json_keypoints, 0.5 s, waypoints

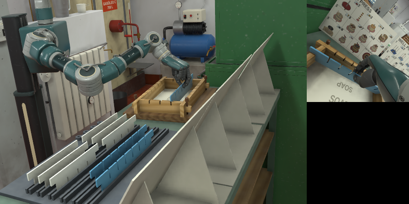R 675 -161 97, 10 -1 -100, 95 -30 10, 0, tips 15 39 124, 24 53 126, 6 53 125, -10 43 56, -22 42 51. Base. Camera 719 -1637 551, -11 94 -34, 99 9 -7
{"arm": {"points": [663.4, -159.3, 216.4, 665.6, -157.9, 96.0, 684.6, -164.0, 98.0], "thumb": [15.2, 38.7, 123.6], "index": [24.3, 52.6, 125.6], "middle": [6.2, 53.4, 125.0], "ring": [-9.9, 43.5, 55.7], "little": [-21.8, 41.8, 50.7]}, "base": [0.0, 0.0, 0.000]}

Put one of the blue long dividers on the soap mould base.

{"arm": {"points": [662.9, -158.6, 204.3, 665.3, -157.3, 83.9, 684.6, -163.6, 86.0], "thumb": [16.1, 51.5, 118.8], "index": [22.6, 46.4, 123.3], "middle": [6.1, 48.3, 122.6], "ring": [-10.0, 43.7, 55.5], "little": [-21.5, 41.8, 50.7]}}
